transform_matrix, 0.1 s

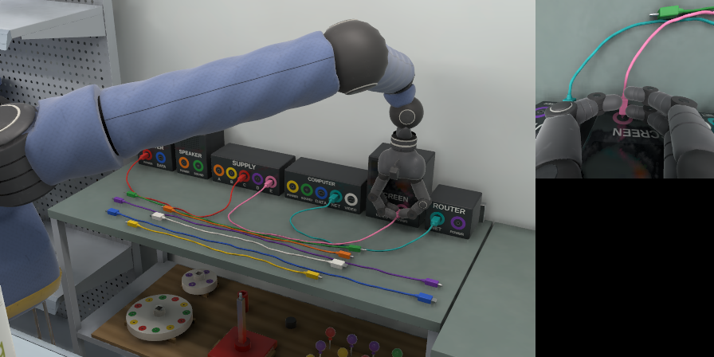R 897 -468 42, -4 0 -100, -23 97 1, 3, tips 0 -15 159, 15 8 161, -15 12 160. Base. Camera -396 -1181 824, 68 60 -42, 65 -76 -2
matrix: -0.973 -0.228 -0.035 0.897 -0.228 0.974 -0.003 -0.468 0.035 0.005 -0.999 0.042; gripper: 0.003; thumb: 0.000 -0.015 0.159; index: 0.015 0.008 0.161; middle: -0.015 0.012 0.160
base: 0.000 0.000 0.000

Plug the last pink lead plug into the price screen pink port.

matrix: -0.973 -0.228 -0.034 0.899 -0.228 0.974 -0.004 -0.467 0.034 0.004 -0.999 0.039; gripper: 0.000; thumb: 0.000 0.007 0.142; index: 0.015 -0.011 0.148; middle: -0.015 -0.008 0.148
